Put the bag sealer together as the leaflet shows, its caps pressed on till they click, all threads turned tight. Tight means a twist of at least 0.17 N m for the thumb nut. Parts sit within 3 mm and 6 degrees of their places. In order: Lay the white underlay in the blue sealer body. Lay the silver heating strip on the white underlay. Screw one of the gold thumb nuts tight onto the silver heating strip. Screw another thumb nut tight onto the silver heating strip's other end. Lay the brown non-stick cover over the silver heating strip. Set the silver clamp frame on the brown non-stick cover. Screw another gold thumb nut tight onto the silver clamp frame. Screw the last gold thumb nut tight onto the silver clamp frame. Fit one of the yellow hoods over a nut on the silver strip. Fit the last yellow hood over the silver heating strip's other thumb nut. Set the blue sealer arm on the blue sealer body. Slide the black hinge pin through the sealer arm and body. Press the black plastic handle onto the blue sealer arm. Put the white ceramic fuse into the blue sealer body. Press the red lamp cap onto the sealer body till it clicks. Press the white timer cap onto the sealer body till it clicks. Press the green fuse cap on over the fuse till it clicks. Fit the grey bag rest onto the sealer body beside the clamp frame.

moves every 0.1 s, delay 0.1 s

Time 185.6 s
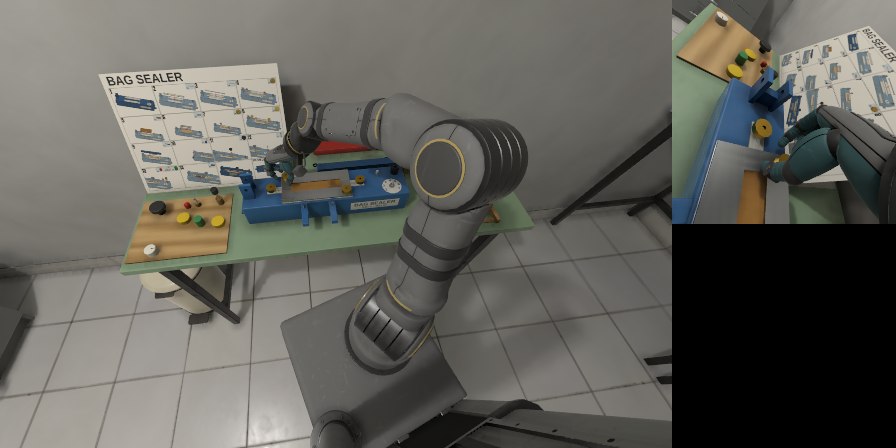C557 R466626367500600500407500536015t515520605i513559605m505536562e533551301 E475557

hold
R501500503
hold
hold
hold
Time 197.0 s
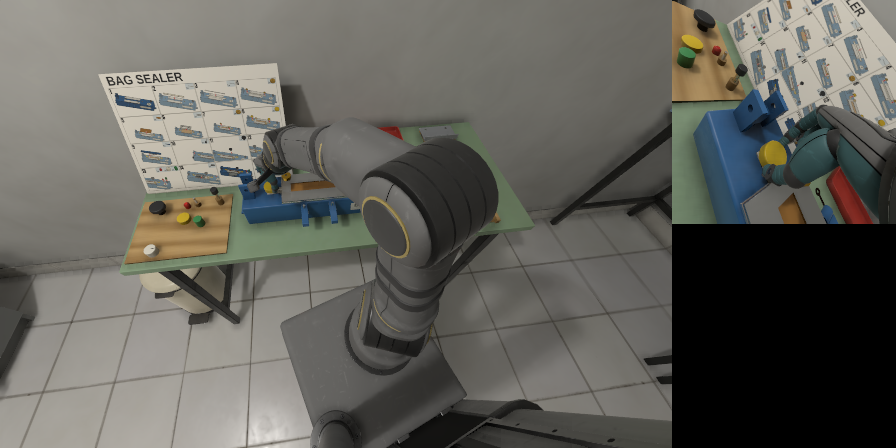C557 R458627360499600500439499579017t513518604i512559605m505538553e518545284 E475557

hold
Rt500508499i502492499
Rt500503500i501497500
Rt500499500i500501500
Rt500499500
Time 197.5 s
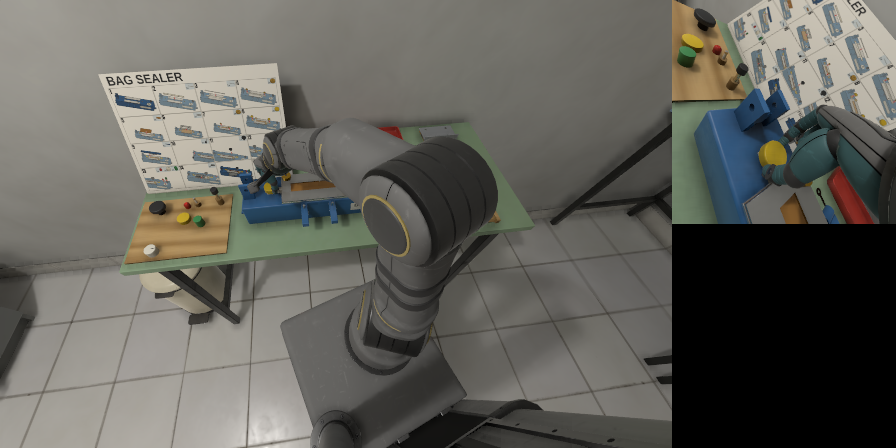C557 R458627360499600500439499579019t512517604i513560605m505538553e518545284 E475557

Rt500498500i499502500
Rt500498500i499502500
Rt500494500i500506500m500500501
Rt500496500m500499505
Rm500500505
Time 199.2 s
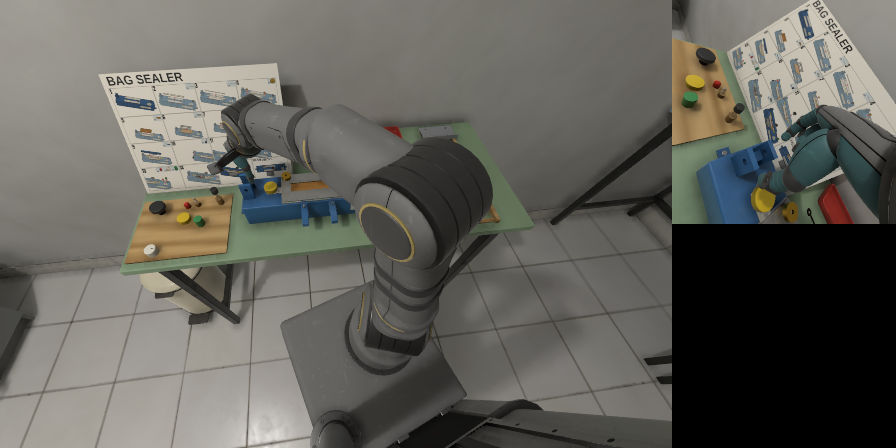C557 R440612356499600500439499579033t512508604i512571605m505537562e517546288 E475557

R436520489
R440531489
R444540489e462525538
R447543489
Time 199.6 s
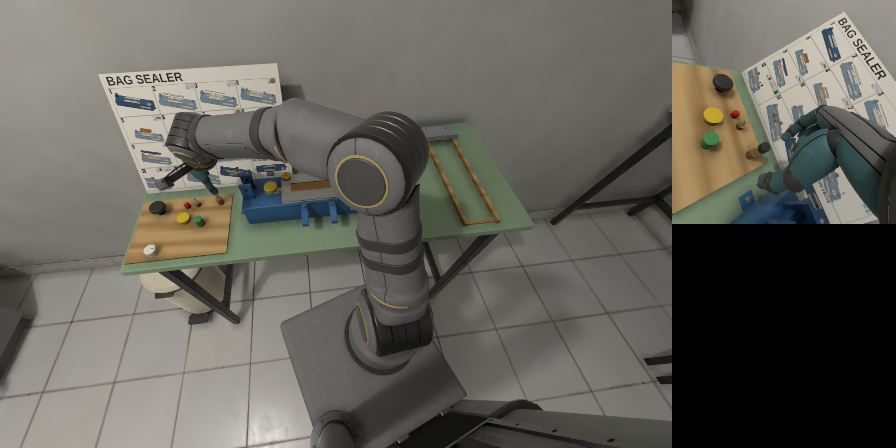C557 R419620352500600500439500580033t512508604i512571605m505537562e507553304 E475557

R448544490500500500500
R451543491
R460536492
R472526494
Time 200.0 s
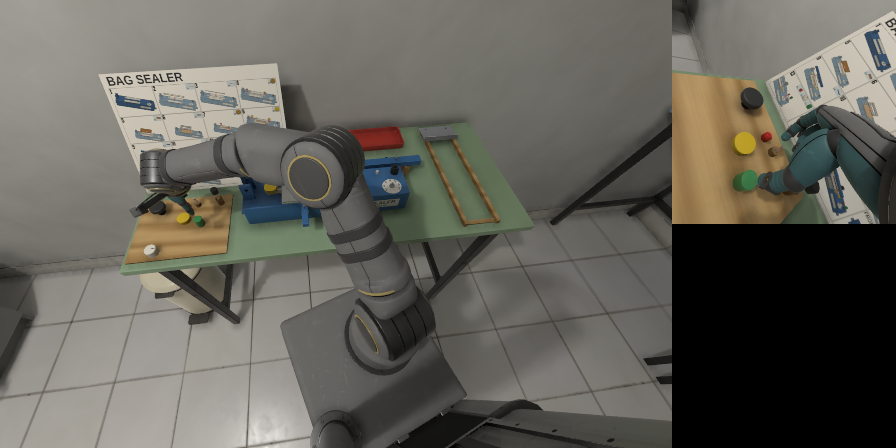C557 R402635349500600499439501580033t512508604i512571605m505537562e492564311 E475557

R485514497
hold
hold
hold
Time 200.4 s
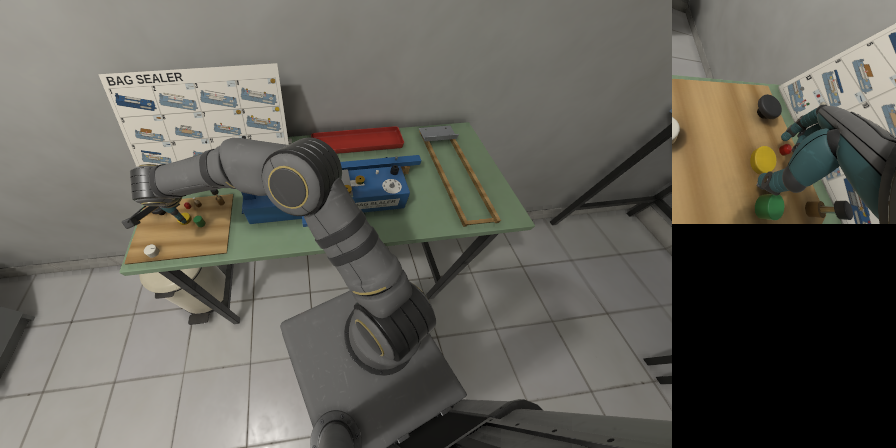C557 R398639348500600500439500580033t512508604i512571605m505537562e488567312 E475557

hold
R501506501t501506500i501495500
R501512501
R501517501i500495500
R501515501t500504500i500495500
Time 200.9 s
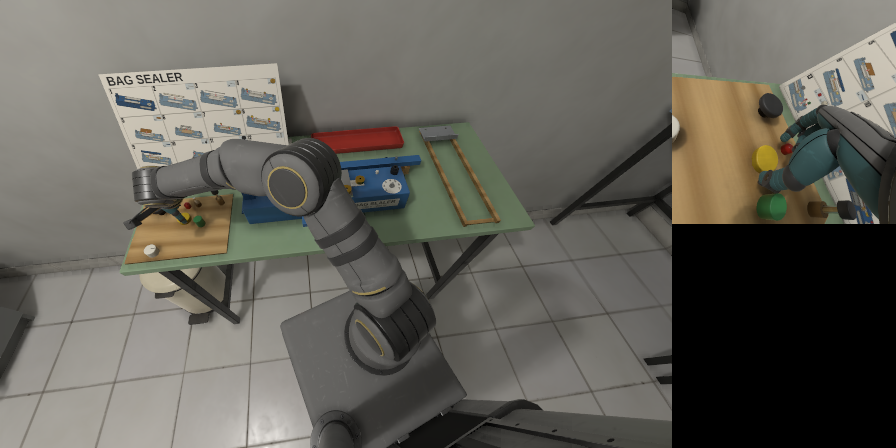C557 R398641348500600500439500580026t513513604i513567605m505537562e488568312 E475557

R501510500t500504500i500495500
R501504500i500495500
Rt500504500i500495500
Rt500504500i500495500
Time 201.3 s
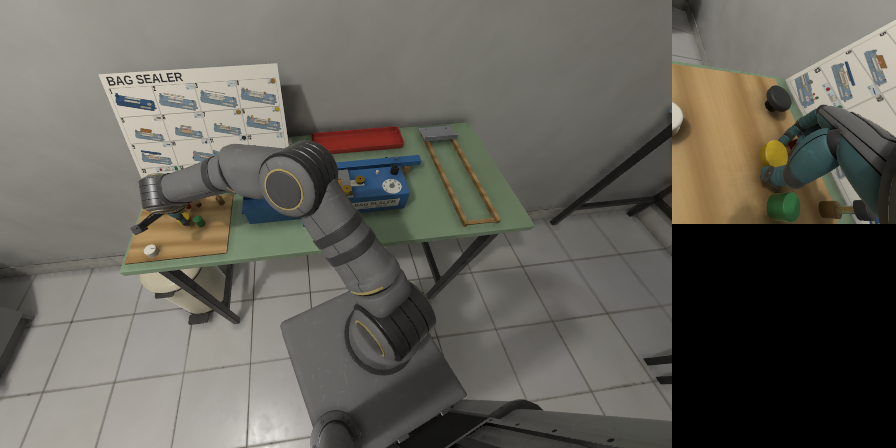C557 R398645348500600500439500580020t513516604i513561605m505537562e487569312 E475557

Rt499500500i500499500
Rt500504499i500495499
Rt501508498i501491498m500500497
R501498500t501511498i501489498
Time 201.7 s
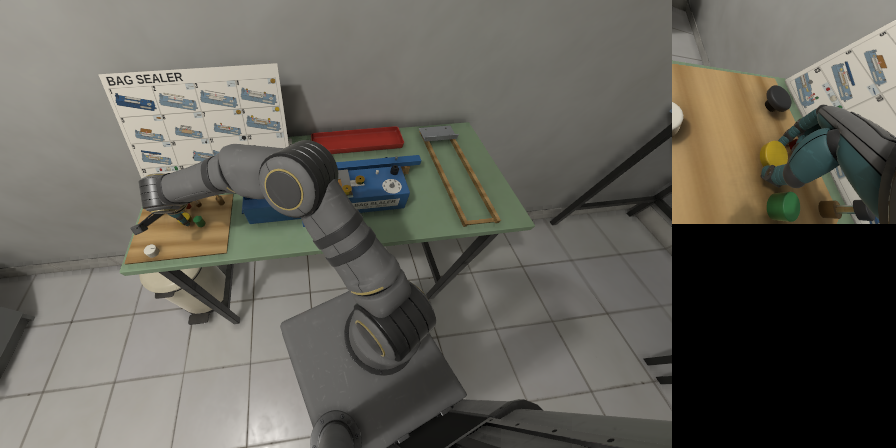C557 R398645348500600500439500580018t513518604i513559605m505537561e487569312 E475557

R501490500i501490498
R504479501t501511498i501489497m500500497
R514466503
R528458505m500500497
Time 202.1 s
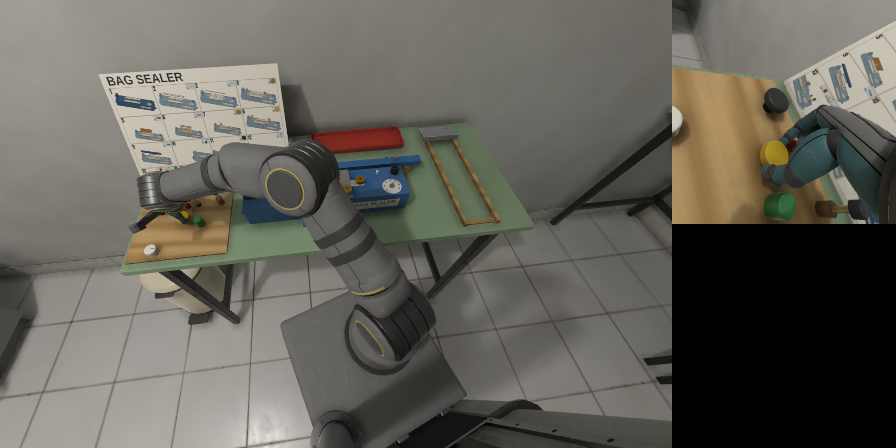C557 R399639348500600500439500580017t513518604i513558605m505537557e490566311 E475557

R541456507t501512498m500500497e539470490
R549457508e544470486
R552460509
R554461509500500499500m500500498
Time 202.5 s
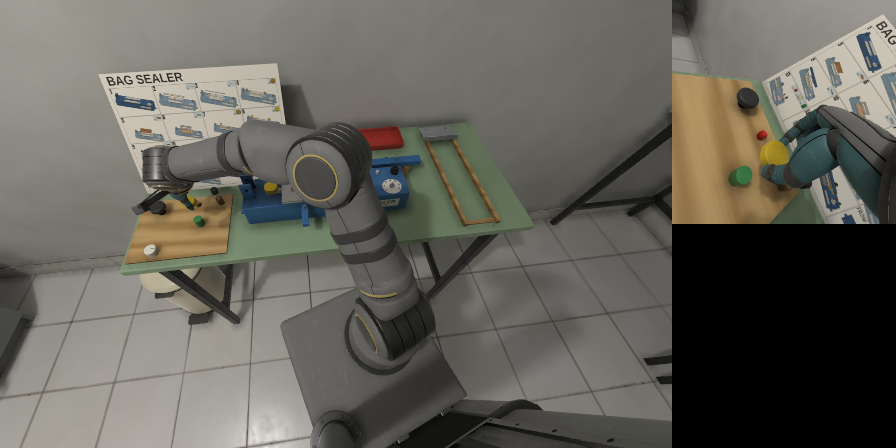C557 R412626350499600500439499580017t513518604i512558605m505537555e504555307 E475557

R555464509
R558468509
R561476510
R564485511
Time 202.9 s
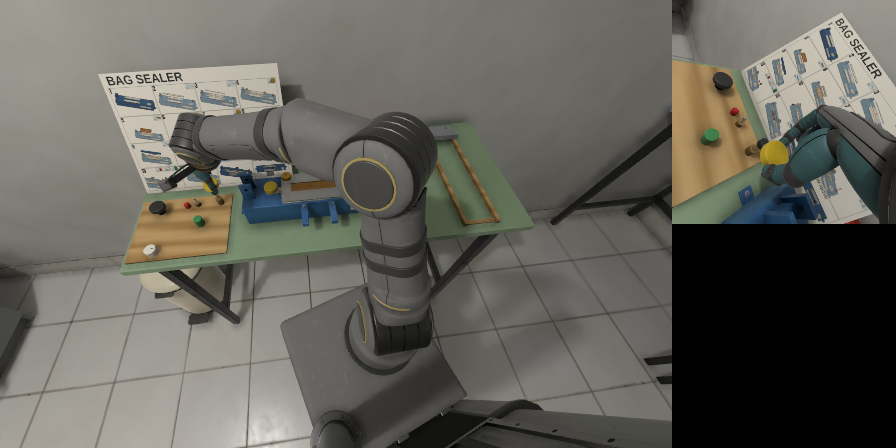C557 R433613354500600501439499579017t513518605i512558605m505537553e516547293 E475557

R565494511
R566500512
R566502512
R566504512
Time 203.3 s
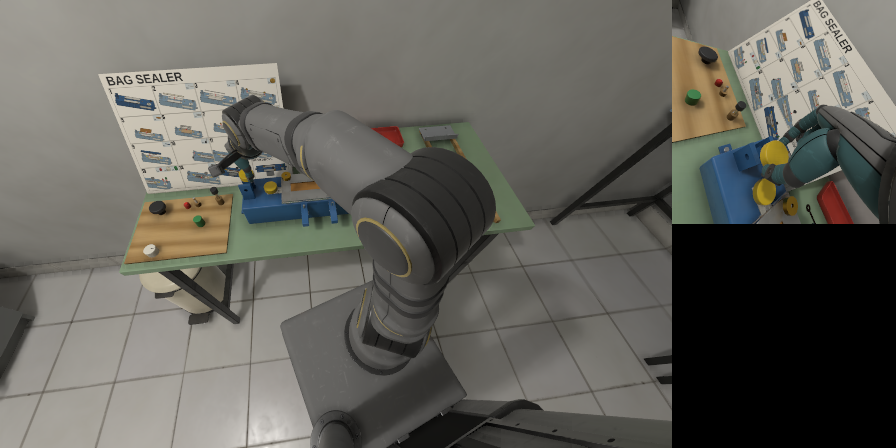C557 R453612357500600500439500579017t513518605i512558605m505537553e515545275 E475557

R565507511
R565509510
R565510511
R565511511
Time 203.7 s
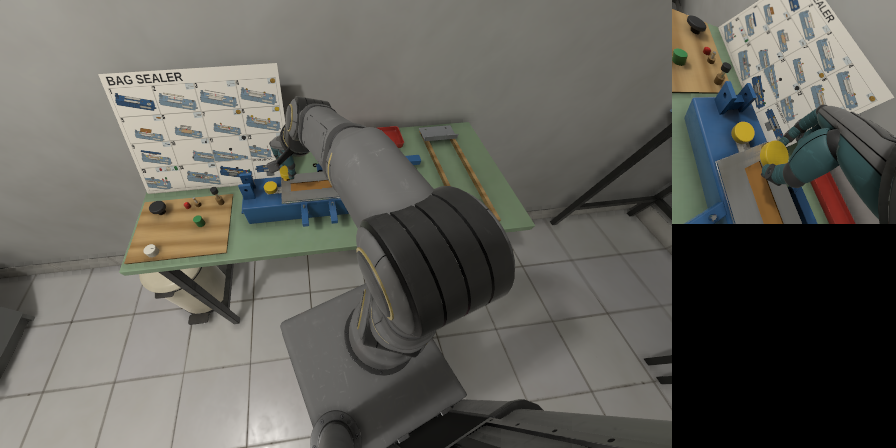C557 R476614361499600500439499579017t513518605i512558605m505537553e517545270 E475557

R564511511
R564512511t500511498m500501500
R563514510
R559515510
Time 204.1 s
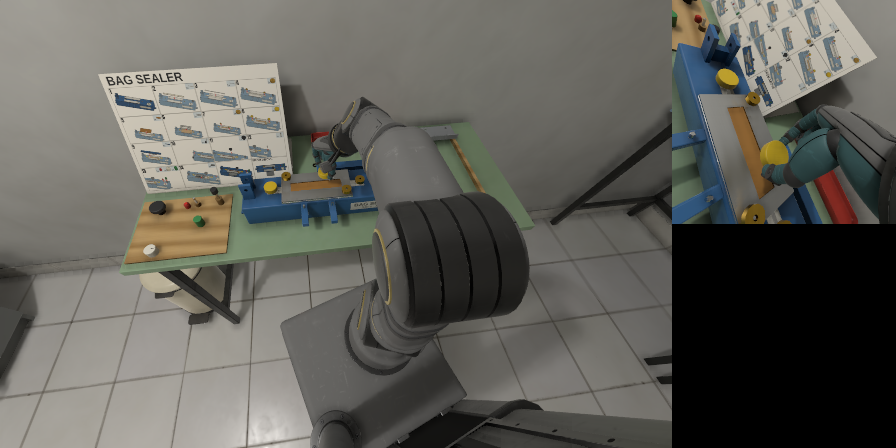C557 R501619365499600500439500579017t513518605i512558605m505538553e519545273 E475557

R548513508
R534510506
R519506503
hold
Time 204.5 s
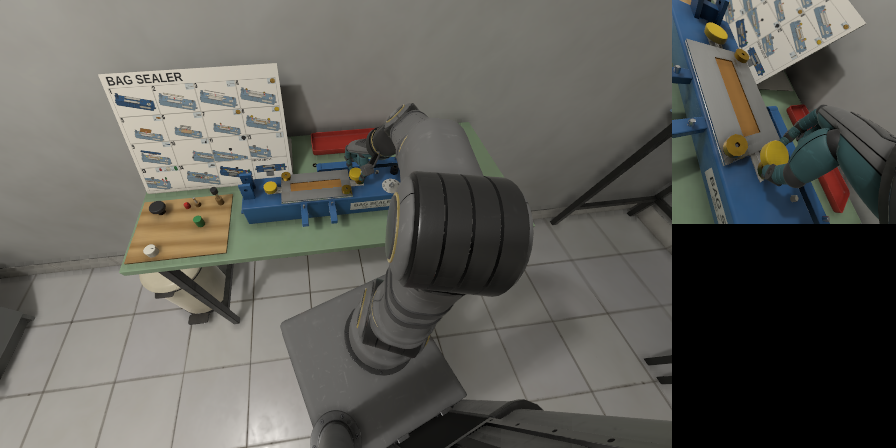C557 R514622367500600500439500579017t513518605i512558605m505538553e522545277 E475557

hold
R500500501
hold
R500500501499500500500
R499503501497500499500
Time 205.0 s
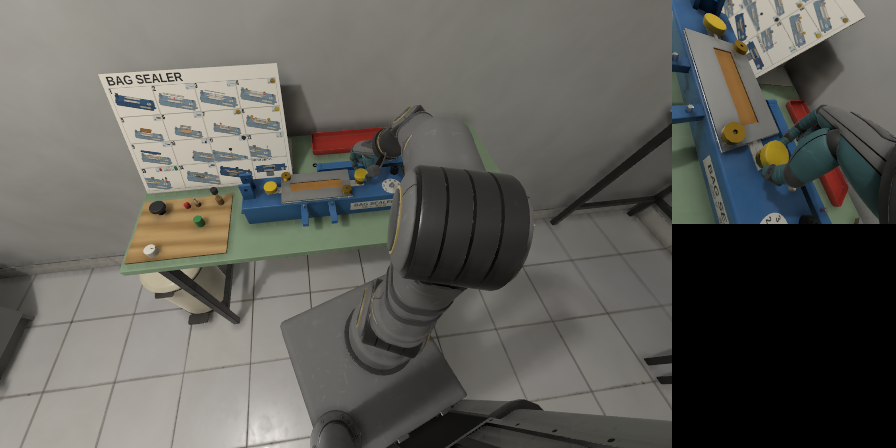C557 R515623367500600500439500579017t513518605i512558605m505538553e522545278 E475557

R498507501494500498500
R498508501495500497500
R499506501
R500503502
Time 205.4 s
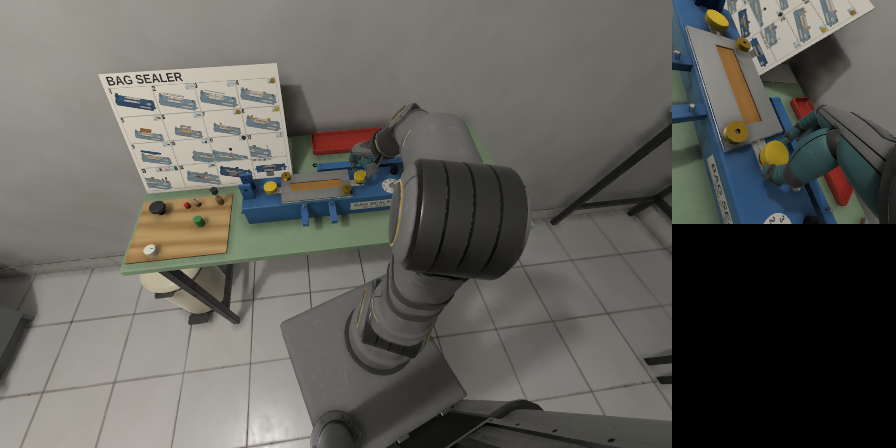C557 R514625367502600495439506579017t513518605i512558605m505538553e522545280 E475557

R500503502
R500504502
R500506500
R500505500
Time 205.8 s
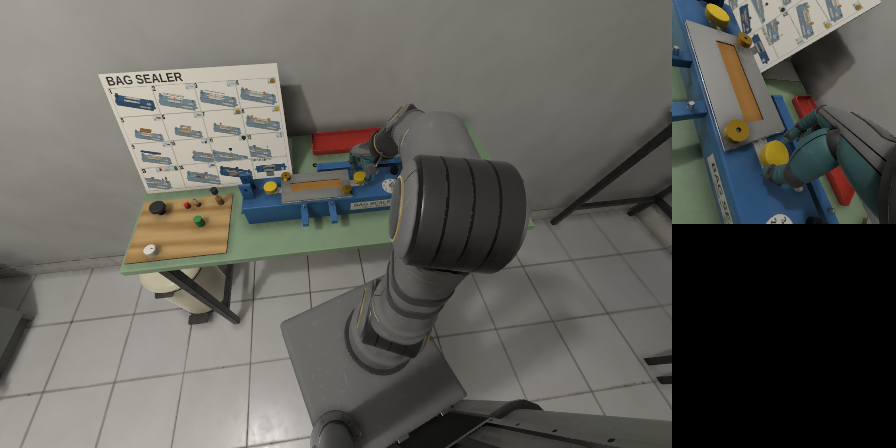C557 R514626368503600495439506579017t513518605i512558605m505538553e522545281 E475557

hold
hold
hold
hold
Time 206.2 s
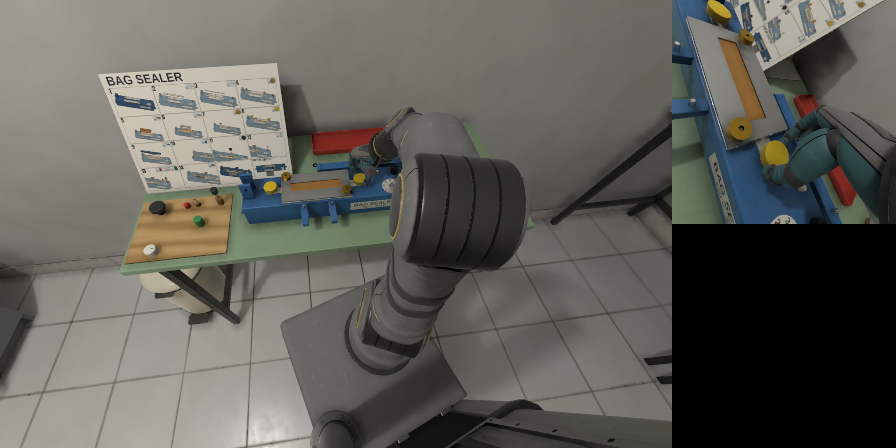C557 R514627368503600495439506579017t513518605i512558605m505538553e523545281 E475557

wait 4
R500501501t500506499i501495499
Rt499500500i500499500
Rt500499500i500501500
Rt500498500i500502500
R500500500t500498500i500502500
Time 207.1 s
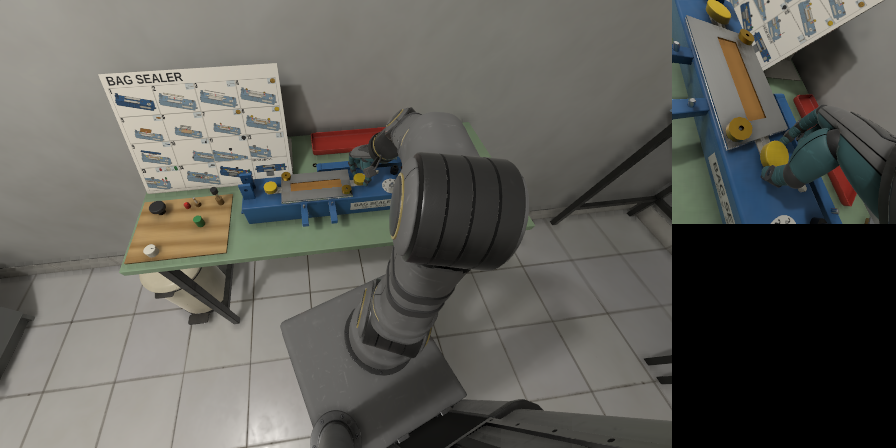C557 R514627368503600495439506579021t512515605i512561605m505538553e523545281 E475557

Rt500497500i500503500
Rt500495500i500506500m500499503
Rt500496500m500500505
Rm500500505
Rm500500505
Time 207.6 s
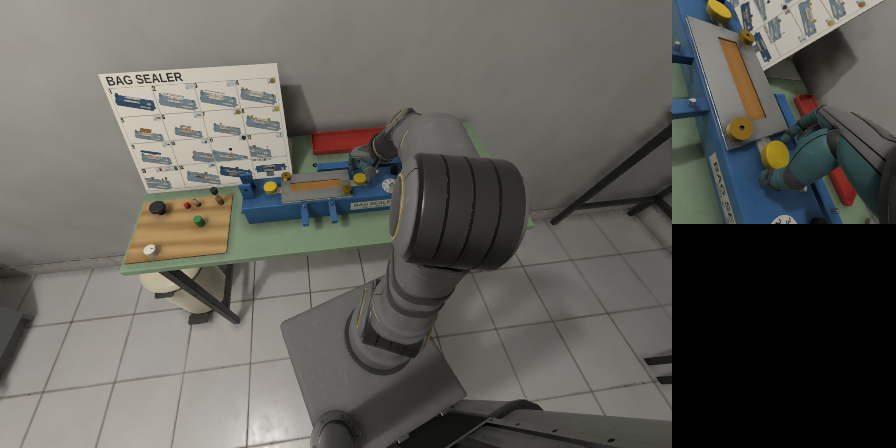C557 R514627368503600495439506579028t512511605i512566605m505538558e523545281 E475557

R500497501t501500500m500499504
R500491501m500499504
R500484501
R500479500
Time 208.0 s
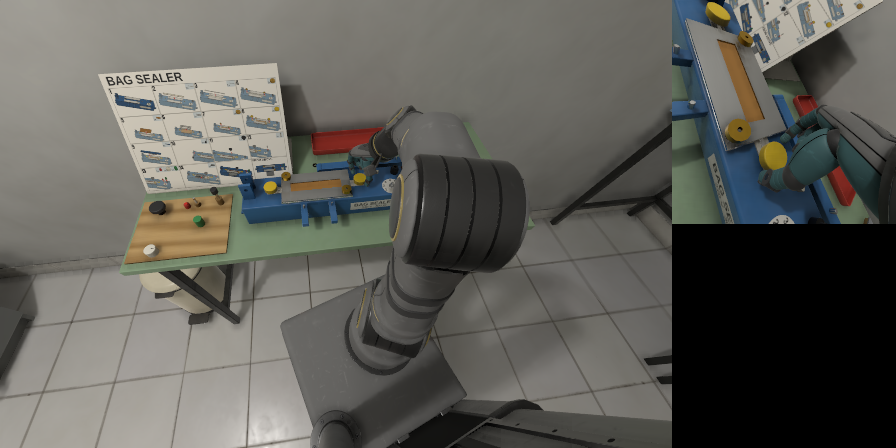C557 R514625368503600495439506579027t513511605i512567605m505536562e522545280 E475557

R500481500
R500488501
R500495501
hold
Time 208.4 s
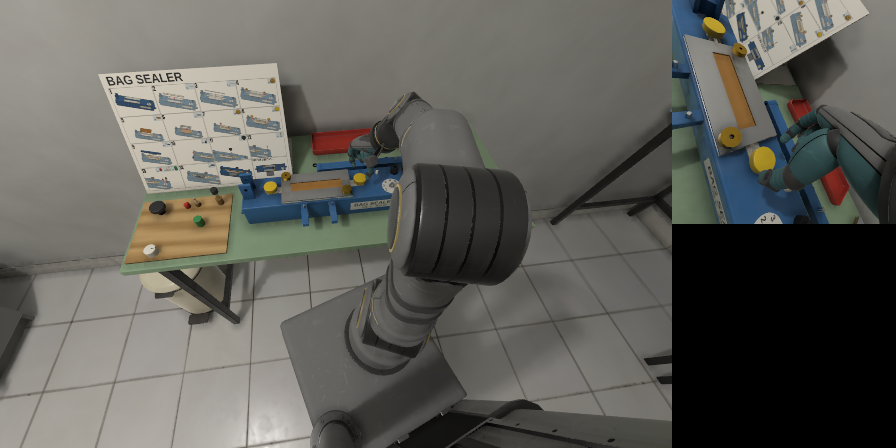C557 R514620368503600495439506579027t513511605i512567605m505536562e522545278 E475557

hold
Ri500501500
Rt500498500i501504501m500500503
Rt500491501i502511502m499502518
Rt500484500i504516500m498520535
Rt500481499i505517498m498547538
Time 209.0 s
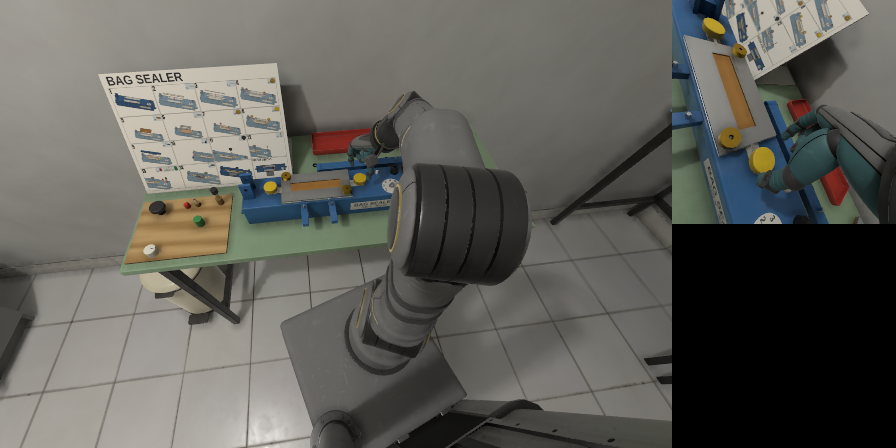C557 R514620368503600495439506579042t513503605i514577607m504539581e522545278 E475557

Rm499546525
Rt500493498
Rm500516500
hold
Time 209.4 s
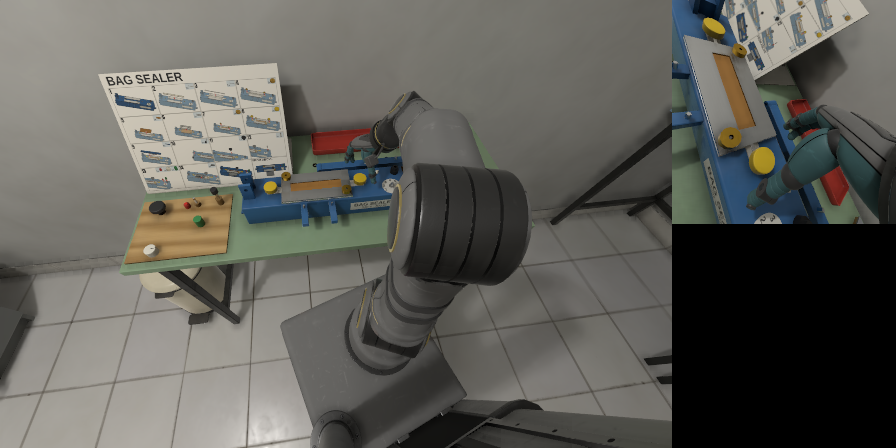C557 R514620368503600495439506579080t513490603i518589604m503586606e522545278 E475557

Rm500505499
hold
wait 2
R504499509500504501500t500510501i500494501m500495500
R508499519501509501500t500515501i500488501m500490500
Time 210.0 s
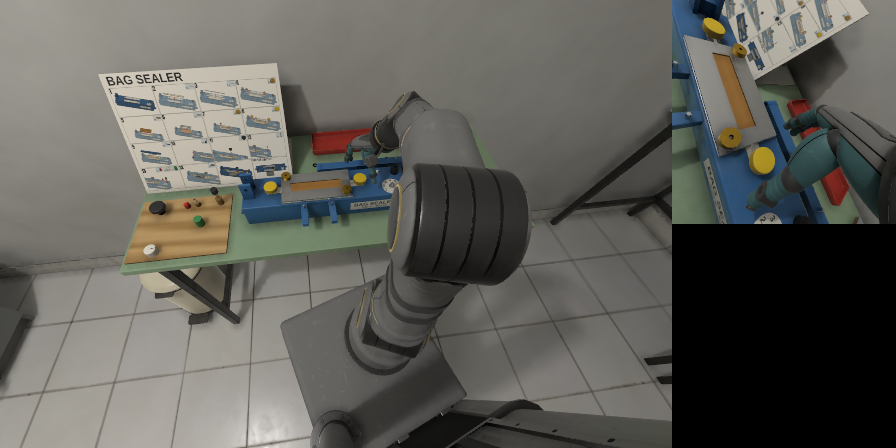C557 R514620368503600495439506579080t513490603i518588604m503589605e522545279 E475557

R514499531501515501500t500516501i500487500m500488500
R517500538502518500500t500512500i500489500m500488500
R518505542502521500500i500496500m500488500
R518512542503521500500t500504500i500495500m500495500
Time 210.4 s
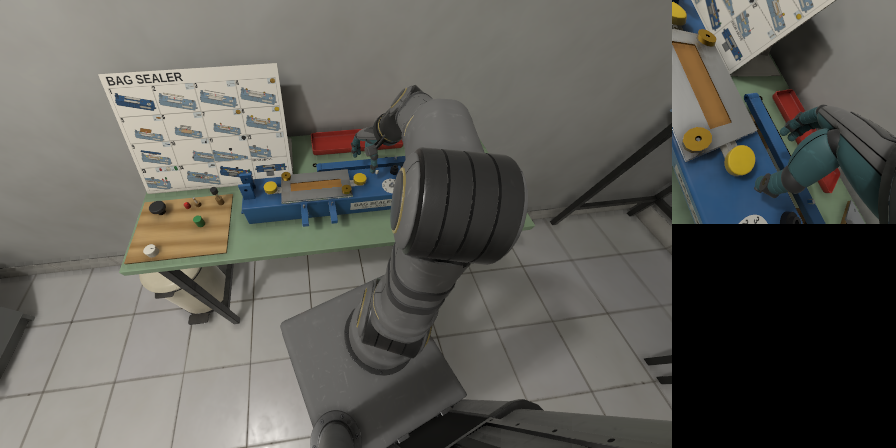C557 R519620378501600496454504589054t513507604i518573605m503576605e524546287 E475557

R516521539503522500500i500496500m500495500
R514527534504521500500t500505500i500498500m500501500
R509528523503518500500t500501500i500498500m500498500
R505525512503513500500t500503500i500498500
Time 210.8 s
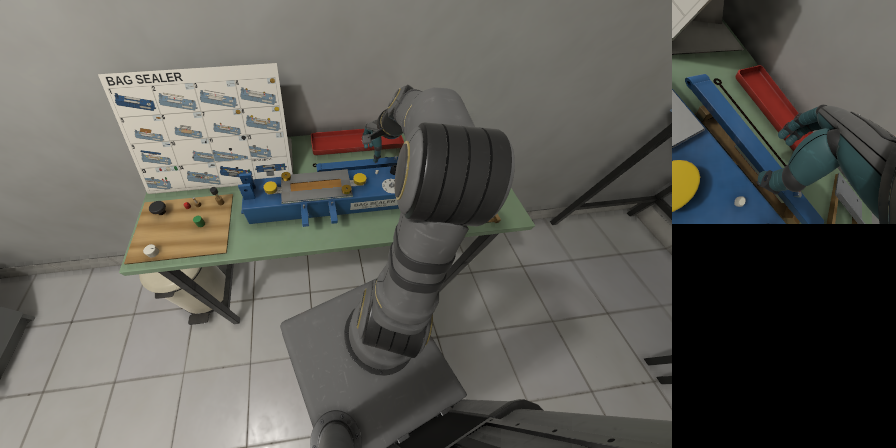C557 R524627391500600498478502598046t513511604i518570605m503571605e526548297 E475557

R502516504502508500500t500498500i500499500m500498500
R500508501
hold
hold
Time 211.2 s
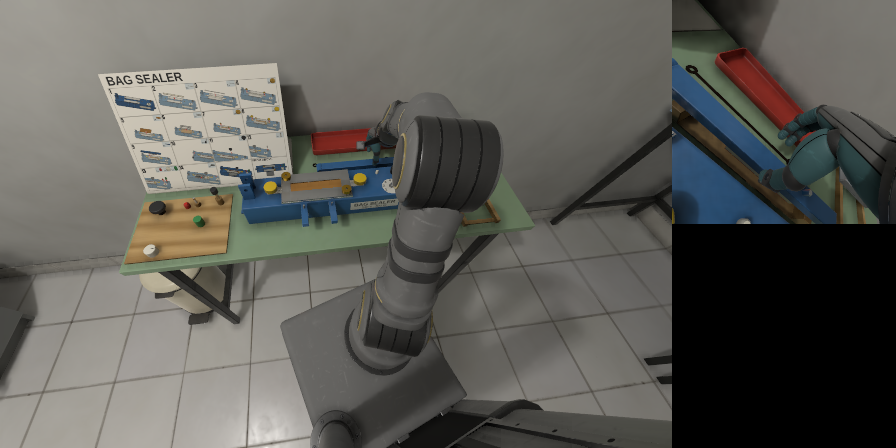C557 R525632393499600500487500599045t513510604i518568605m503569605e526549298 E475557

hold
R501506500t500503500i500497500m500497500
R501513500499500499500t500505500i500495500m500495500
R501517500i500495500m500495500
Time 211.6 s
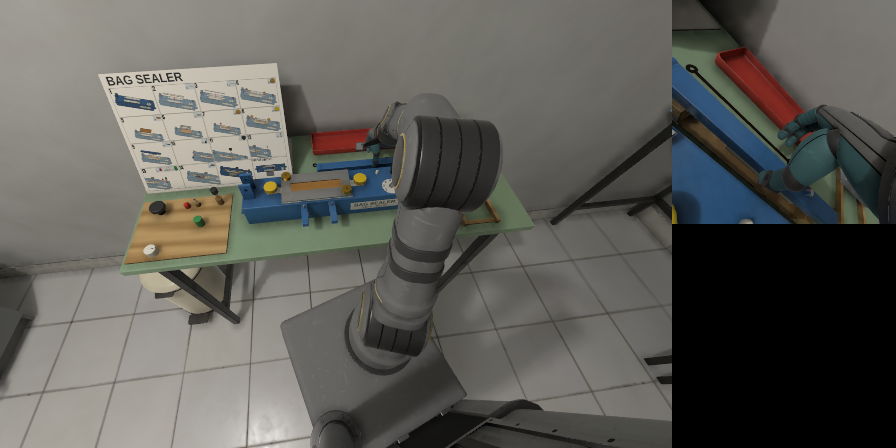C557 R525634393500600500488500599041t513512604i518566605m503567605e526549299 E475557

R500516500t500504500i500495500m500495500
R500510500t500504500i500495500m500495500
Ri500495500m500495500
Rt500504500i500495500m500495500
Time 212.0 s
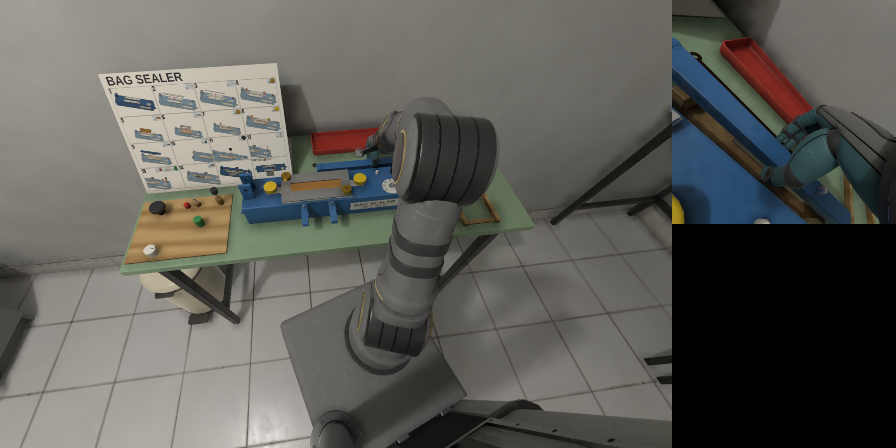C557 R525638393500600500487500599031t513517604i518560605m503560605e526550301 E475557

Rt500504500i500494500m500495500
Rt500504500i500495500m500495500
Rt500504500m500495500
Rt500501500m500499500
Rt500508498i500494498m500498499
